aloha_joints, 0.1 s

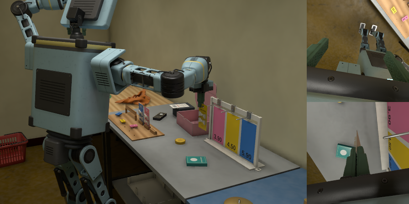R joints 117 103 -100 111 88 -98 -50, 274 -572 245, -1 -1 -100, 85 -52 0, 0. L joints 2 137 50 109 -33 101 -130, 269 247 557, 0 0 -100, 0 -100 0, 110. Torso joints 509. Base. Camera -1227 -1265 747, 80 52 -28, 54 -84 0
[0.037, 2.384, 0.880, 1.900, -0.577, 1.755, -2.270, 1.00, 2.038, 1.796, -1.742, 1.935, 1.540, -1.715, -0.878, 0.00, 0.509, 0.000, 0.000, 0.000]

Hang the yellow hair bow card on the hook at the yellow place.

[0.039, 2.384, 0.881, 1.899, -0.577, 1.757, -2.270, 1.00, 2.039, 1.813, -1.712, 1.795, 1.515, -1.736, -1.039, 0.00, 0.508, 0.000, 0.000, 0.000]
